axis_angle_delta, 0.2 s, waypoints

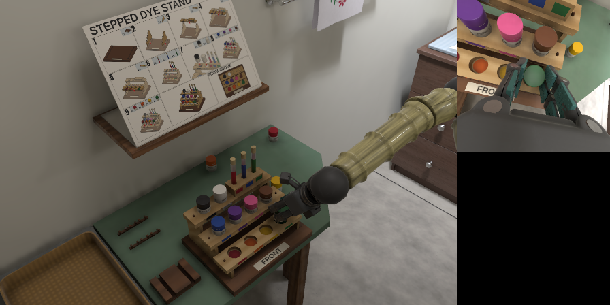R 629 -231 112, 57 -20 -80, -33 -94 0, 35. Base. Camera 315 522 976, 42 -65 -63, -86 -51 -4

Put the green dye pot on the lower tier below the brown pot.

position: -0.2 0.1 -0.5; gripper: 3.1
base: 0.0 0.0 0.0
